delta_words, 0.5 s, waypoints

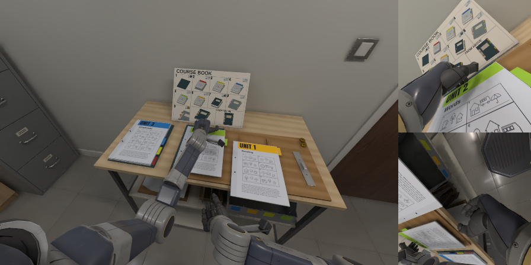R 55 567 265, -17 26 95, 6 97 -26, 26, tips 15 26 124, 21 67 126, 4 67 125, -12 68 121, -28 70 109. L 37 572 658, 8 82 57, -17 57 -80, 0, tips 70 -71 91, 21 -68 126, 4 -67 126, -12 -66 122, -27 -68 109. Base. Camera 595, 0 66 75, 100 0 0

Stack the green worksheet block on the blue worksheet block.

R right 0 open 1t500499501i500500500m500501499r500500500l500500500 L left 11 down 1 near 57 tipaway 0t508501498i501502499m499501499r500499500l502500500 B500500500
